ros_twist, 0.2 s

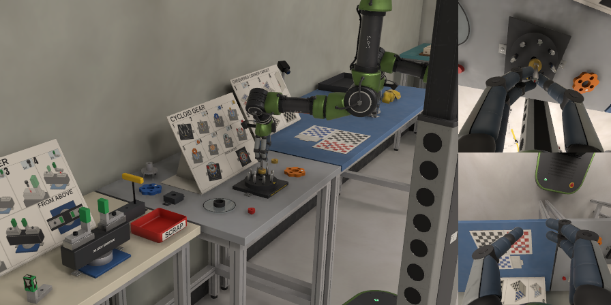R 293 -218 211, 0 0 -100, -27 96 0, 36, tips 0 -27 146, 12 26 146, -12 26 146. L 421 296 119, 2 -1 -100, 35 -94 1, 0, tips 0 9 145, 12 -9 147, -12 -3 145. Base. Camera -874 1771 856, 66 -66 -35, -71 -71 0

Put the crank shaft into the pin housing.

right_twist: {linear: {x: 0.000, y: 0.000, z: 0.000}, angular: {x: 0.00, y: 0.00, z: 0.00}}
right_gripper: {position: 0.037}
right_thumb: {thumb_x: 0.000, thumb_y: 0.000, thumb_z: 0.000}
right_index: {index_x: 0.000, index_y: 0.000, index_z: 0.000}
right_middle: {middle_x: 0.000, middle_y: 0.000, middle_z: 0.000}
left_twist: {linear: {x: -0.003, y: 0.005, z: -0.011}, angular: {x: 0.14, y: -0.04, z: 0.00}}
left_gripper: {position: 0.000}
left_thumb: {thumb_x: 0.000, thumb_y: 0.000, thumb_z: 0.000}
left_index: {index_x: 0.000, index_y: 0.000, index_z: 0.000}
left_middle: {middle_x: 0.000, middle_y: 0.000, middle_z: 0.000}
cmd_vel: {linear: {x: 0.000, y: 0.000}, angular: {z: 0.00}}
